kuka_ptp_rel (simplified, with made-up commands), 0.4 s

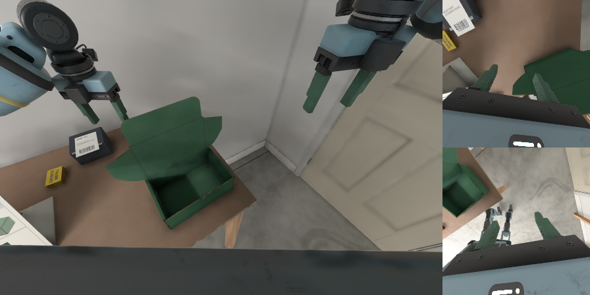R joints 118 41 -69 105 108 -115 55, 413 -204 366, 0 0 -100, 25 -97 0, 75. L joints 97 50 -59 97 87 -115 45, 483 310 263, 0 0 -100, -2 -100 0, 75. Torso joints 484. Base. Camera 135 1 544, 66 1 -75, 1 -100 0

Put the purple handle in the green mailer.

R: PTP_REL {A1 0.06, A2 0.13, A3 0.08, A4 0.30, A5 0.16, A6 0.00, A7 0.21}
L: PTP_REL {A1 -0.04, A2 0.21, A3 0.09, A4 0.34, A5 0.10, A6 -0.02, A7 0.13}
SET_base({forward 44.2, left 6.6, turn_left -10.42})
